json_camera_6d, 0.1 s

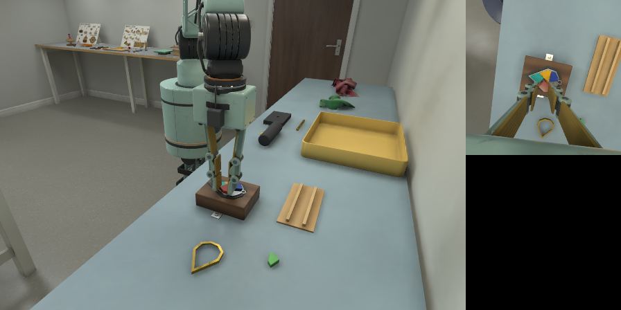R -21 67 707, -2 89 46, 93 18 -31, 28. Camera 462, 2 -89 -46
{"arm": {"position": [-0.021, 0.067, 0.707], "rotation": [0.358, -0.422, 0.833, 0.933, 0.181, -0.310], "gripper": 0.028}}

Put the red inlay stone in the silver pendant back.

{"arm": {"position": [-0.020, 0.068, 0.710], "rotation": [0.359, -0.421, 0.833, 0.933, 0.180, -0.311], "gripper": 0.026}}
